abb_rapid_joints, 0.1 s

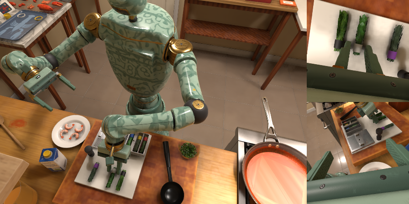R joints 68 29 -29 97 -109 100 -63, 512 -71 1160, 2 89 -46, 100 -3 -1, 110. L joints 94 39 -85 92 -146 100 37, 613 219 996, 41 9 -91, 22 -97 0, 29. Torso joints 308. Base. Camera 754 462 1740, -54 -28 -79, -47 88 1
T_ROB_R: MoveAbsJ [68.0,29.2,-28.9,97.3,-109.1,99.9,-62.9], vmax, fine, tool0;
T_ROB_R: g_MoveTo 110.0;
T_ROB_L: MoveAbsJ [94.3,38.7,-84.6,92.5,-146.3,99.8,36.6], vmax, fine, tool0;
T_ROB_L: g_MoveTo 28.8;
Set_torso [308.4];
Set_base [0.0,0.0,0.0];

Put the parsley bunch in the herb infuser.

T_ROB_L: MoveAbsJ [93.9,38.9,-84.6,92.4,-146.4,99.3,36.7], vmax, fine, tool0;
Set_base [0.1,-0.1,0.0];
